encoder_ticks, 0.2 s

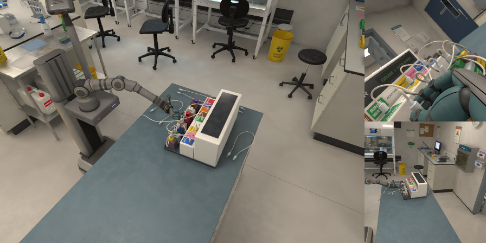R joints -33 75 -21 49 77 -49 47, 760 167 971, 96 26 3, 26 -96 3, 7, tips 13 28 105, 20 48 106, 5 48 105. Torso joints 525. Base. Camera 1246 -724 1977, -34 60 -72, 88 48 -1
1669,2905,1811,2607,2919,1495,2579,7,13,28,105,20,48,106,5,48,105,525,0,0,2048

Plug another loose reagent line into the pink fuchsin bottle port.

1673,2929,1814,2590,2919,1492,2584,0,19,69,80,16,26,95,4,28,94,525,0,0,2048
